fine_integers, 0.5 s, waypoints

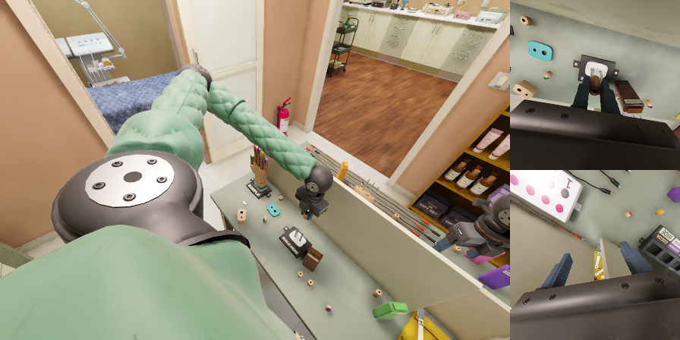R 716 -95 1082, -1 0 -100, 71 -71 0, 84. L 518 279 991, 0 0 -100, 0 -100 0, 19. Base. Head 53 46. Camera 114 66 1676, 41 55 -72, 80 -60 -1
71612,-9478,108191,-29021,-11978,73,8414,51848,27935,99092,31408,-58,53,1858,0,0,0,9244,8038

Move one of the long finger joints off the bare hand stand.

71543,-9411,108258,-29026,-11980,71,8414,42937,31514,97137,31423,-55,35,17,3,3,2,9227,8024
